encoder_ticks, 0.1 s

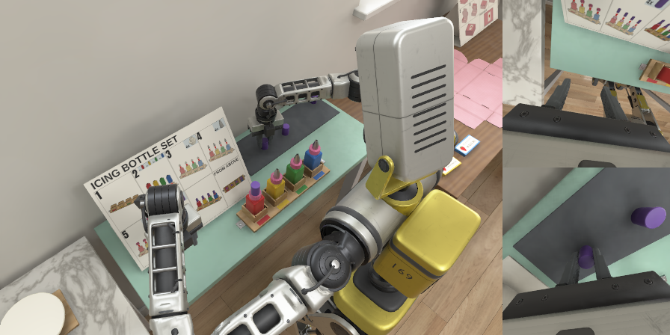R joints 83 25 -91 79 -96 85 -102, 511 -113 36, 0 0 -100, -41 -91 0, 25. L joints 113 87 -94 122 101 -105 34, 320 370 193, 1 0 -100, -5 -100 0, 57. Torso joints 414. Base. Camera -37 497 947, 43 -43 -79, -70 -71 0
2993,2337,1010,2947,960,3013,886,25,3333,3034,982,3432,3197,850,2431,57,414,0,0,2048

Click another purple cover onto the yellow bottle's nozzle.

3016,2343,1021,2988,976,3041,919,1,3333,3035,982,3433,3197,850,2431,57,414,0,0,2048
